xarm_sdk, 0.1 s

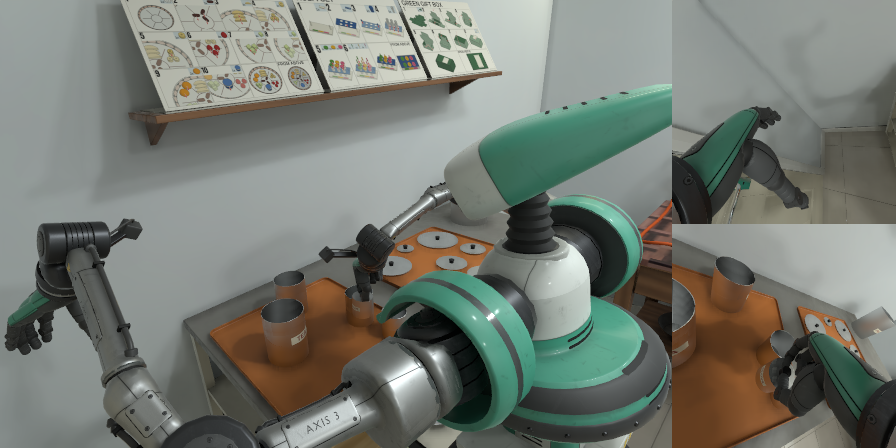R 429 4 133, 2 1 -100, 82 -57 1, 3, tips 17 34 105, 19 59 109, 7 45 62, -10 43 56, -22 42 51. L 470 576 292, 0 0 -100, -85 -53 0, 96, tips 15 21 118, 21 -114 119, 4 -115 120, -12 -115 117, -28 -112 97. Base. Camera -188 558 664, 73 -58 -37, -64 -76 -7
right.set_servo_cartesian([429.4, 3.9, 133.1, 179.5, -0.9, 55.4])
right.set_gripper_position(25)
right.move_thumb(17.2, 34.2, 105.1)
right.move_index(19.0, 59.4, 109.3)
right.move_middle(6.5, 44.6, 62.4)
right.move_ring(-9.8, 43.3, 55.8)
right.move_little(-21.7, 41.6, 51.2)
left.set_servo_cartesian([469.5, 575.6, 292.0, -179.7, -0.1, -58.2])
left.set_gripper_position(850)
left.move_thumb(14.8, 21.2, 118.5)
left.move_index(20.8, -114.1, 119.4)
left.move_middle(3.9, -115.3, 119.9)
left.move_ring(-12.3, -115.1, 116.9)
left.move_little(-27.8, -112.0, 96.8)
base.move(0.0, 0.0, 0.0)

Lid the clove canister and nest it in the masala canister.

right.set_servo_cartesian([404.3, -38.3, 144.8, 179.6, -0.2, 51.9])
right.set_gripper_position(0)
right.move_thumb(19.4, 50.6, 96.5)
right.move_index(21.9, 39.7, 96.0)
right.move_ring(-10.4, 42.8, 55.9)
right.move_little(-21.1, 41.2, 51.6)
left.set_servo_cartesian([469.6, 575.3, 292.3, -179.7, -0.1, -58.1])
left.set_gripper_position(849)
left.move_thumb(14.9, 21.2, 118.4)
left.move_index(20.8, -114.0, 119.4)
left.move_middle(3.9, -115.3, 120.4)
left.move_little(-27.8, -112.7, 96.4)
base.move(0.0, 0.1, 0.0)
